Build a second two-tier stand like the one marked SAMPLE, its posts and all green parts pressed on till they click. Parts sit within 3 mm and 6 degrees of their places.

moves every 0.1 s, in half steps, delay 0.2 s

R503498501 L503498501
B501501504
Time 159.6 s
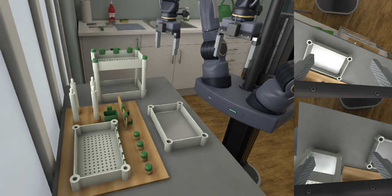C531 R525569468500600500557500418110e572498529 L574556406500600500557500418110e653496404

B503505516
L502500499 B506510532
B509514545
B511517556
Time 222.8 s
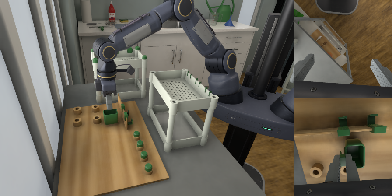C531 R468607409500600500529500404010e532519445 L617556363500600500588500452110e689496396

R503402501
R504398503
R505394502
R510394502500496500500
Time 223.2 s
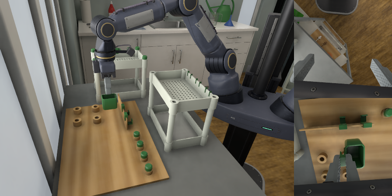C531 R468586409500600500529500404010e535515448 L617556363500600500588500452110e689496396

R527398500500486500500
R545410499500478500500
R558430499501470502500
R565450500500466500500
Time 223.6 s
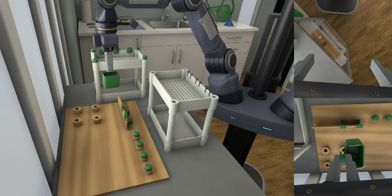C531 R473565408500600499538500408010e540511450 L617556363500600500588500452110e689496396

R570470500500464500500
R572482499500462500500
R573488498500462500500
R569492498502464499500
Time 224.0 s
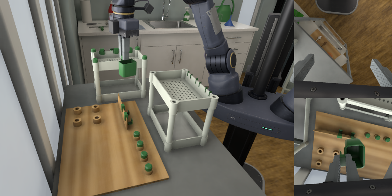C531 R488557408499600500562500422010e549504458 L617556363500600500588500452110e688496396

R569494498502464499500
R569494498499464498500
R572492499499464498500
R570492500500464500500
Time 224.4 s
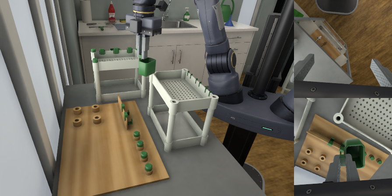C531 R503556408500600500581500442010e556500466 L617556363500600500588500452110e688496396

R570494500500464500500
R570494500500464500500
R570492500500464500500
R569492498499464498500
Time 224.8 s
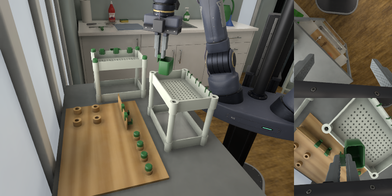C531 R518555407499600500594501467010e561498473 L617556363500600500588500452110e688496396

R569494498499464498500
R570494500500464500500
R570492500500464500500
R570494500500464500500
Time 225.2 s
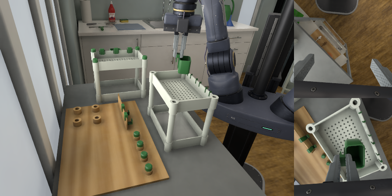C531 R533554407499600499600501494010e565498479 L617556363500600500588500452110e688496396

R569496498500462500500
R565502500499466498500
R546520501501478497500
R521536501500488500500
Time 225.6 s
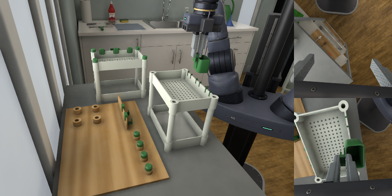C531 R548553406500600499598500522010e566498483 L617556363500600500588500452110e688496396

R507526501500496500500
hold
hold
hold
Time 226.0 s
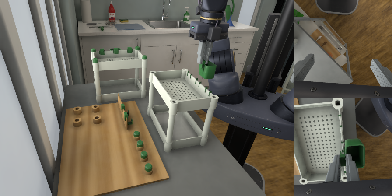C531 R550559406500600500596500527010e566498483 L617556363500600500588500452110e688496396

hold
hold
R501500502
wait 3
R501508502
R501518502
R502522504
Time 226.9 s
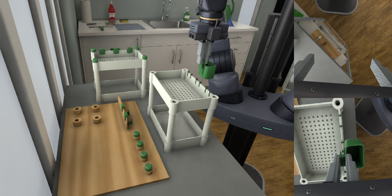C531 R550559406500600500596500527010e566498483 L617556363500600500588500452110e688496396

R502522504
R501524502
R501532502
R501534502
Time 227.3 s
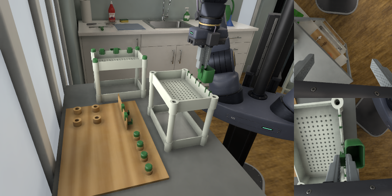C531 R550564407500600500596500527010e566498483 L617556363500600500588500452110e688496396

R503534501
R503534501
R503532501
R501528502
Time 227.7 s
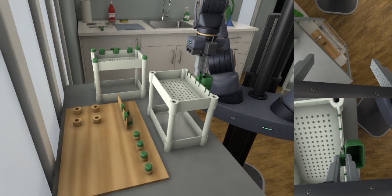C531 R550572406500600500596500527010e566498482 L617556363500600500588500452110e688496396

R501524502
R501528502
R501538502500498500500
R501540502
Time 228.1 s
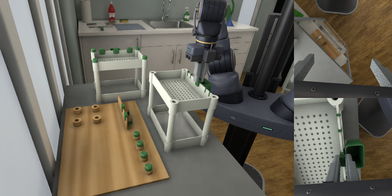C531 R550576406500600500596500526010e565498481 L618556363500600500588500452110e688496396

hold
hold
hold
R501522502
R501508502
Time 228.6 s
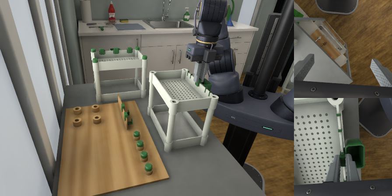C531 R550576406499600499596501527010e565498481 L618556364500600500588500452110e688496396

R502500504
R502494504
hold
hold
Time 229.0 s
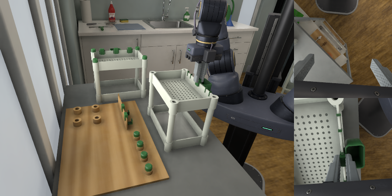C531 R550576406500600499596501527010e566498481 L617556363500600500588500452110e688496396

R503496501
hold
R501498502500500500518
hold
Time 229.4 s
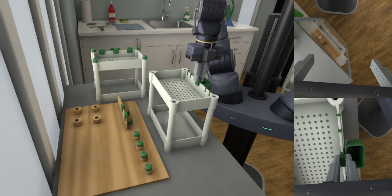C531 R550575406500600500596500527010e565498481 L617556363500600500588500452110e688496396

hold
hold
hold
hold
R503496501
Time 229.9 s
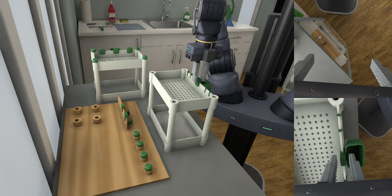C531 R550575406500600500596500527028e565498481 L617556363500600500588500452110e688496396

R501472502
R494450501
R461452495
R427468490
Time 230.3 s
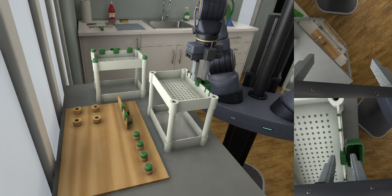C531 R550571406500600500596500527028e566498482 L617556363500600500588500452110e688496396

R406492488
R397508488
R396516486
R396516486
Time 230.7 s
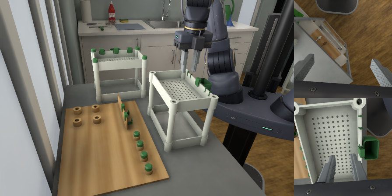C531 R533566404501600500596499527028e562498474 L617556363500600500588500452110e688496396

R399516487
R399518487
R400526486
R408536487
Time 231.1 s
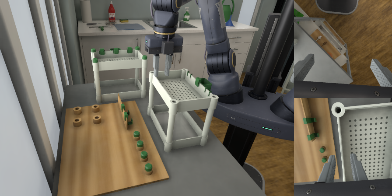C531 R510570401501600500596499527028e554501462 L617556363500600500588500452110e689496396

R418554489
R433572492
R456588494
R478594496
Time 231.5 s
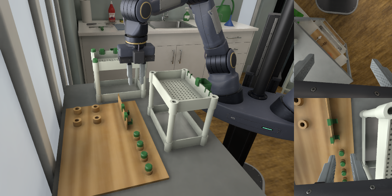C531 R490580398501600500596499527028e543508451 L617556363500600500588500452110e689496396

R491582500
R498560501
R503530501
hold
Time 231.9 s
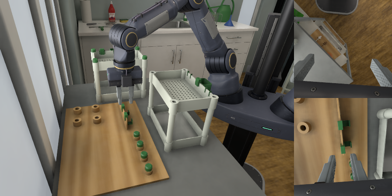C531 R485599397500600500596500527028e538513447 L617556363500600500588500452110e689496396

hold
hold
R503498501500498500500
hold
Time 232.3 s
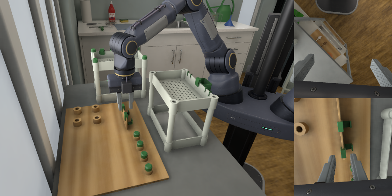C531 R485602397500600500596500527028e538513447 L617556363500600500588500452110e689496396

R503510501
R504528498500498500500
R504538498
R503536501501498502500
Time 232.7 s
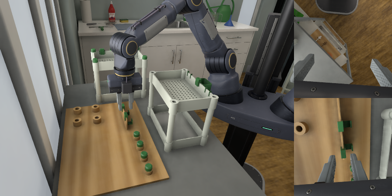C531 R485604397500600500596500528028e537514446 L617556363500600500588500452110e689496396

R503522501
R503506501
hold
hold
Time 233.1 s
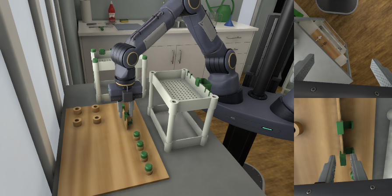C531 R486610397500600500596500529028e536515445 L617556363500600500588500452110e689496396

hold
R503498501500500500472
hold
hold
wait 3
